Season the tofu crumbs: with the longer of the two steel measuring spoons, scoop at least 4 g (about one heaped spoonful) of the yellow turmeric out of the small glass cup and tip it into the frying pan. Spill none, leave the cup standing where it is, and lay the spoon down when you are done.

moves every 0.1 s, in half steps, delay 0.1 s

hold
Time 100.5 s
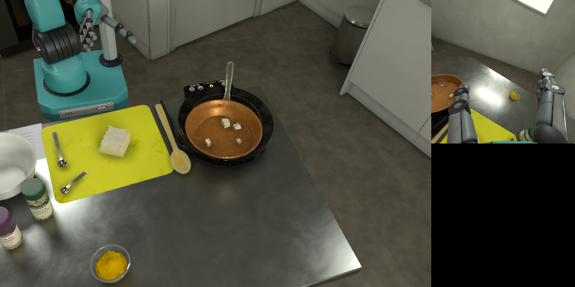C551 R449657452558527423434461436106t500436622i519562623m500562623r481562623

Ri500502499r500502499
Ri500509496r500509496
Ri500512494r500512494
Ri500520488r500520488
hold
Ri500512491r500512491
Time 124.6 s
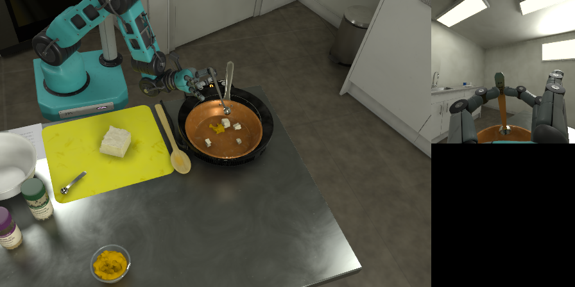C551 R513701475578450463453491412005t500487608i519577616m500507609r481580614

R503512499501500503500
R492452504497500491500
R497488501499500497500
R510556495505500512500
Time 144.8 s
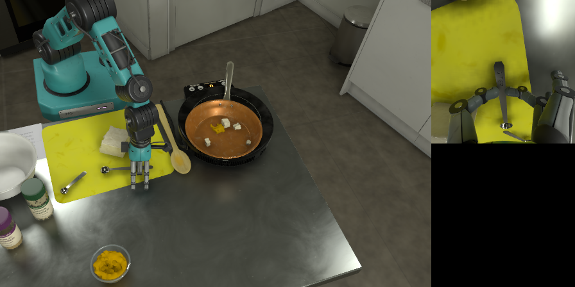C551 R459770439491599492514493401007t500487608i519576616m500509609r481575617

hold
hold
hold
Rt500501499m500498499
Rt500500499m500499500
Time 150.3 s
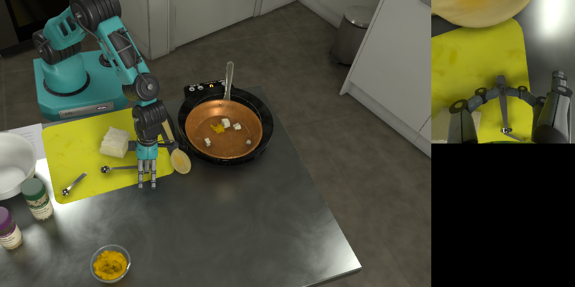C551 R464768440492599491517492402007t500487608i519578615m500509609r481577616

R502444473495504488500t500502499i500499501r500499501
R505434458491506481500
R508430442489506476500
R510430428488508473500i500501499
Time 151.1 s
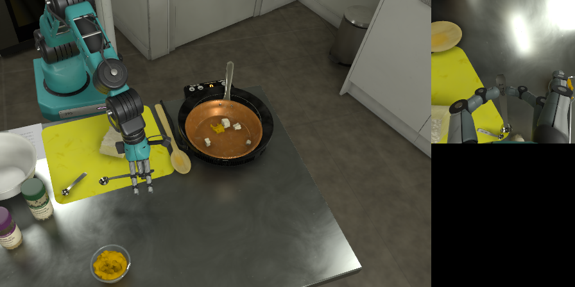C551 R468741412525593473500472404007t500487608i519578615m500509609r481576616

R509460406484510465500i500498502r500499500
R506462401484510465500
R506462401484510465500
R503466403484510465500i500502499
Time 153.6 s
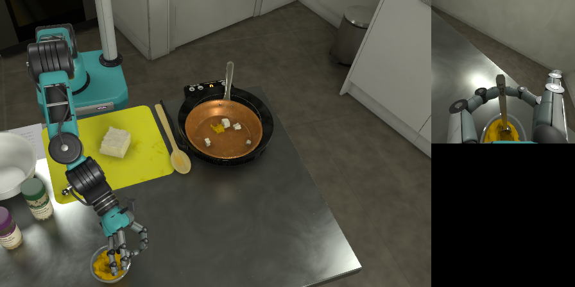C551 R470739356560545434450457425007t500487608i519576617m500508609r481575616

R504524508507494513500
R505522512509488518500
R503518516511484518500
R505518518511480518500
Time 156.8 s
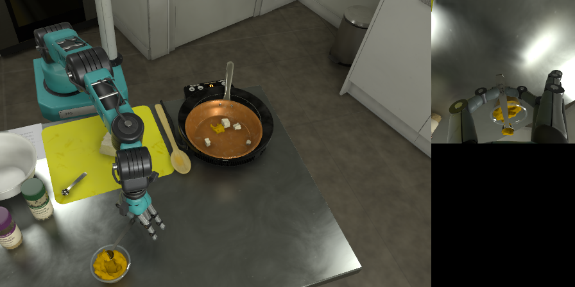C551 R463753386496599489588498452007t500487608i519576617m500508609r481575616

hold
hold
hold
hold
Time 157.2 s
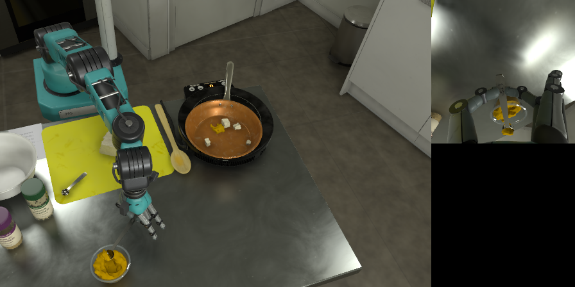C551 R463753386496599490588499452007t500487608i519576617m500508609r481575616

R503498503
R508496509500502500500
R515490517502504501500
R524486524502506501500
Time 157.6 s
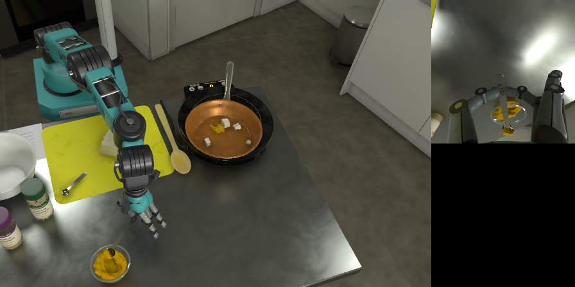C551 R465752388496599490587499451007t500487608i519576617m500508609r481575616

R535482536503506499500
R540478546503508499500
R549472557503510499500
R554470563504512499500
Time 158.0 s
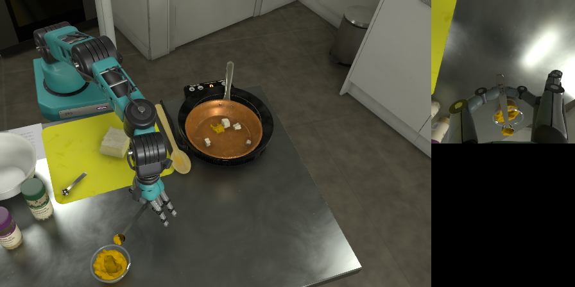C551 R474747398496600492584499446007t500487608i519576617m500508609r481575616

R557468566504512499500
R559468571503512499500
R558468575503512499500
R560468576503514499500
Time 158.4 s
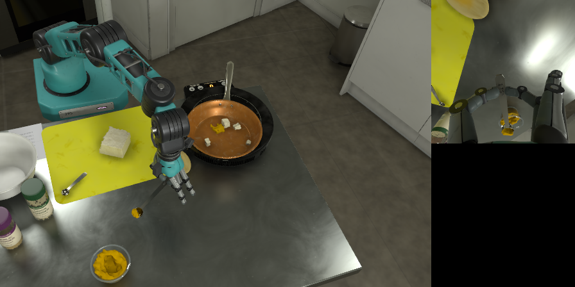C551 R486740413496600495579500438007t500487608i519576617m500508609r481575616

R560472576503512499500
R560474576503512499500
R559478577503512499500
R558482577501512498500
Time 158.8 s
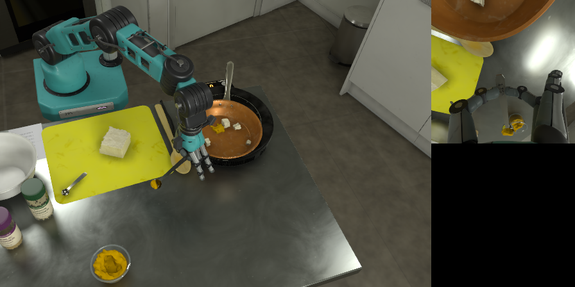C551 R499735430497600496572500431007t500487608i519576617m500508609r481575616

R559486579501512498500
R559490579501512498500
R559492579501512498500
R558494581499512497500
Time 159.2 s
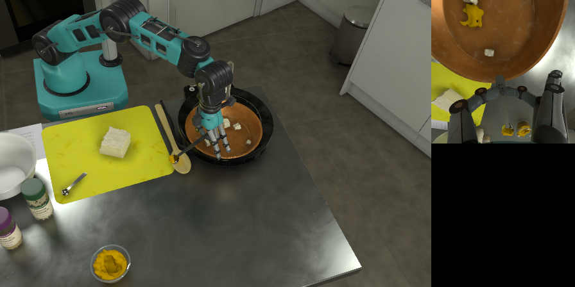C551 R512732447498600497566499424007t500487608i519576617m500508609r481575616

R559498579499512496500
R561500580499514491500
R560500576497516489500
R557498571497518484500
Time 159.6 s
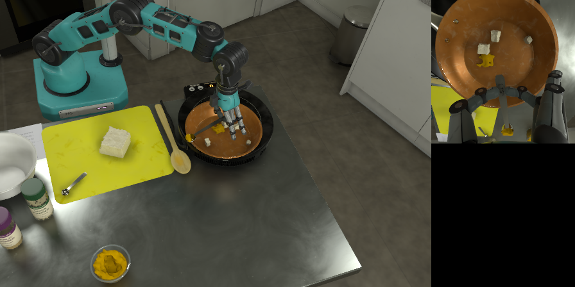C551 R525732465503600495557494418007t500487608i519576617m500508609r481575616

R553496559496520478500
R544492545496520474500
R533488529496520472500
R524484518498520468500
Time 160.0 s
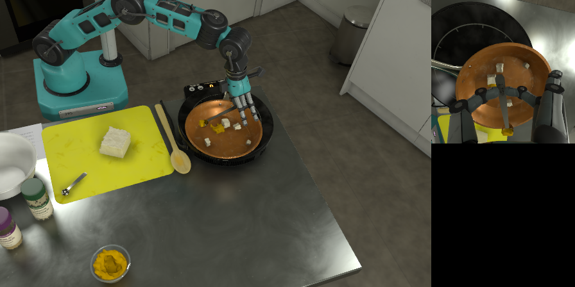C551 R536730475519598490542483411007t500487608i519576617m500508609r481575616

R516482509498520466500
R511482506499518464500
R508482502501518465500
R503482499500518466500
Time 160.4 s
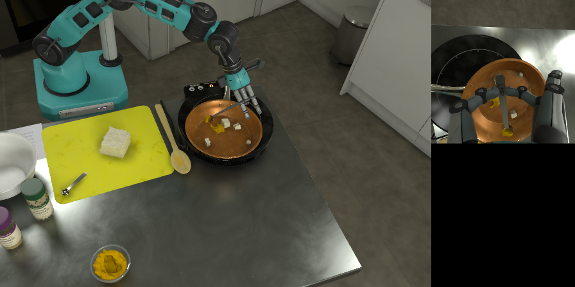C551 R539727476542589485523474406007t500487608i519576617m500508609r481575616

R499480497501516465500
R497480497501516465500
R495482496501516465500
R492482498501514465500
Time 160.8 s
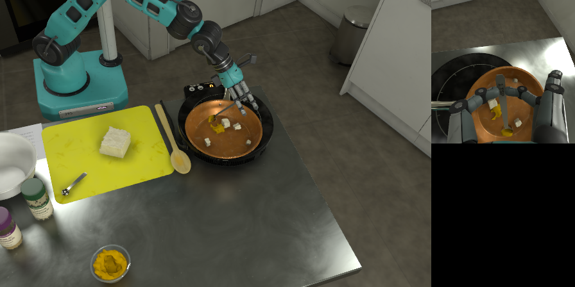C551 R539722475562576479503471405007t500487608i519576617m500508609r481575616

R491482495501514465500
R489484496501514465500
R487484496501514463500
R485484495501514463500
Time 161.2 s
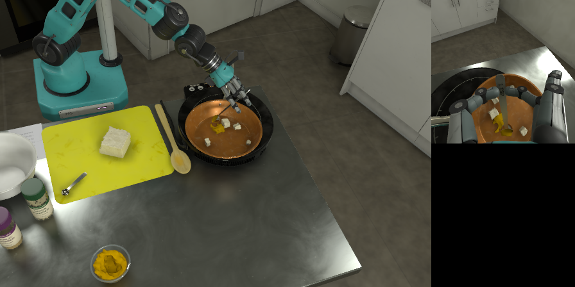C551 R537718474577557472485473405007t500487608i519576617m500508609r481575616

R483486495501512465500
R481486494501510465500
R478486495499510462500t500502498m500497499
R477488495499510462500
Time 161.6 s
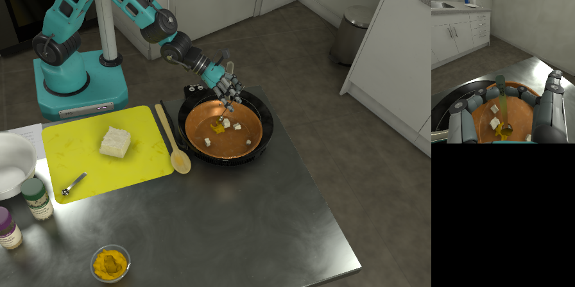C551 R532715473587534465471479407007t500487608i519576617m500508609r481575616

R475490494499508462500
R473492493496506461500
R471492497493506462500
R470494497491504462500
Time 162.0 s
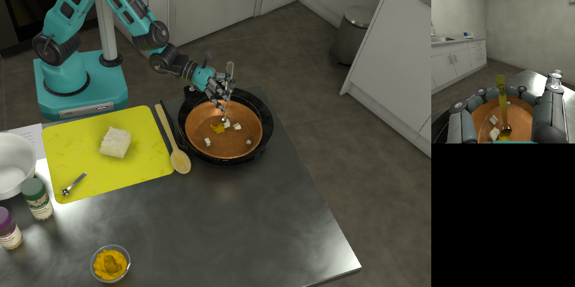C551 R526712472591508460461487409007t500487607i519576617m500509610r481575616

R469494499489504463500
R468496494487504462500
R466496500484502464500
R465498497484504465500
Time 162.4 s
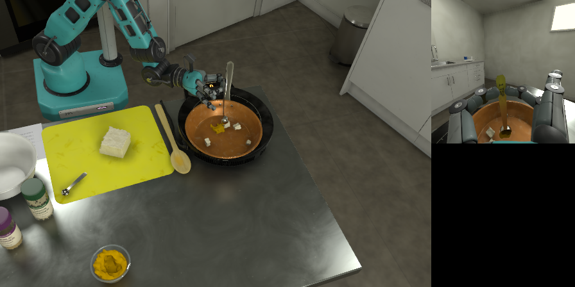C551 R519711472589479459456489411006t500487607i519576617m500508610r481575616

R469498499485504468500
R473498498488502471500
R480500502490502478500
R485492502492502485500
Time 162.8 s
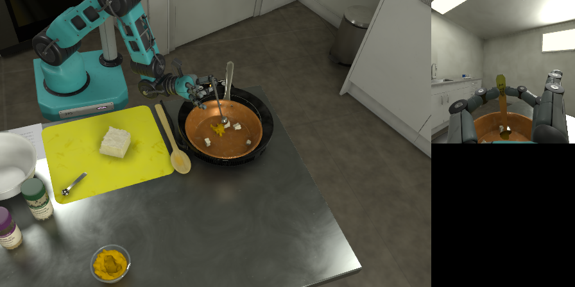C551 R513710472582458460452491413006t500487607i519576617m500508610r481575616

R487454502492500485500
R488430505492500485500
R497484501499500497500
R509548497505500510500
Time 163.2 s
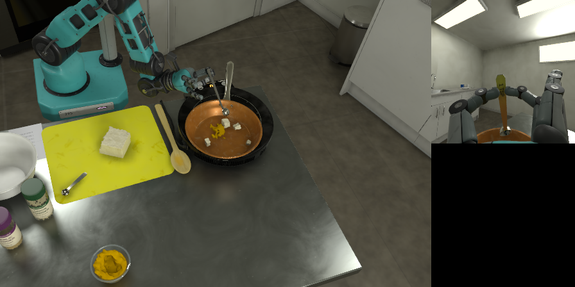C551 R511702473578451461451491413007t500487607i519576617m500508610r481575616

R503512499501500503500
R492452504495500490500
R497488501499500497500
R510556495505500510500
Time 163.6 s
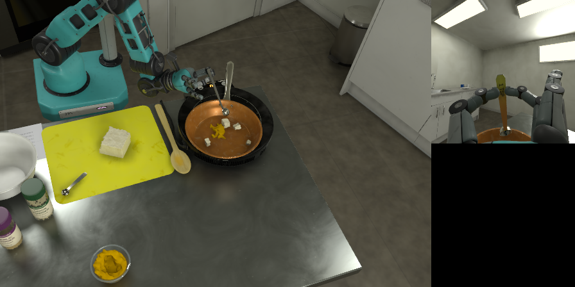C551 R511702473578451461451491413007t500487607i519576617m500508610r481575616

R510558495505500510500t500501500m500496498
hold
R500502500
hold
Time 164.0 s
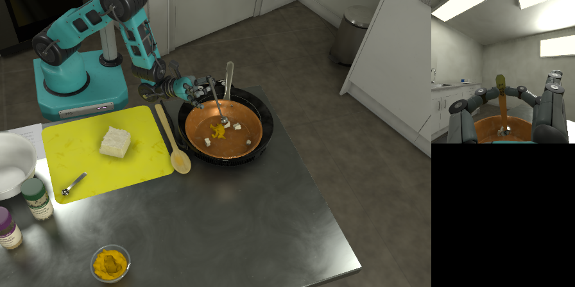C551 R513710472580455460452491413007t500487607i519576617m500508609r481575616

R500500500501500503500
R503498499503500505500
R506496495504500508500
R509494492506500514500
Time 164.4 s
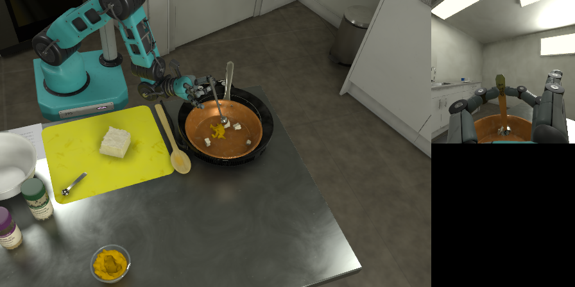C551 R513710471582459460452491413006t500487608i519576617m500508609r481575616

R512490489510500522500
R516488488512502529500
R517488486513502533500
R515488486512502535500
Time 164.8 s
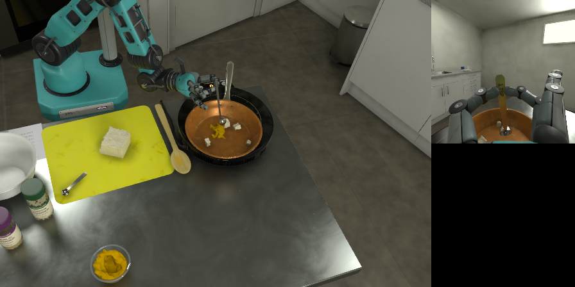C551 R517708469587479456453488412006t500487608i519576617m500508609r481575616

R514488488511502537500
R512490487511500537500
R510492488509500537500
R506492489507500538500
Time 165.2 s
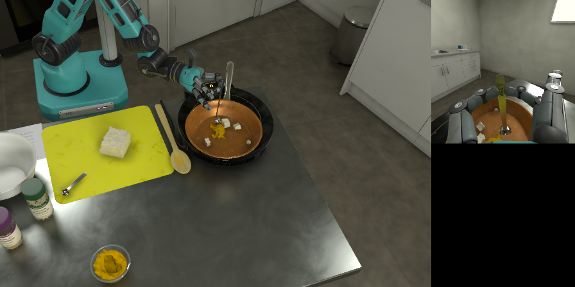C551 R519706466589506455456483412006t500487608i519576617m500507609r481575616

R499494489507500538500
R493496487507498538500t500503499m500496498
R490500486507498538500
R480504483505498537500
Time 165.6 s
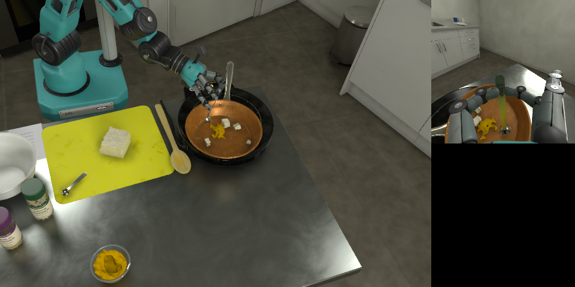C551 R518706463584532457463476410005t500487608i519576617m500507609r481575616

R474508483503498537500
R466514481503496539500
R463522478504496539500
R457532476505496537500
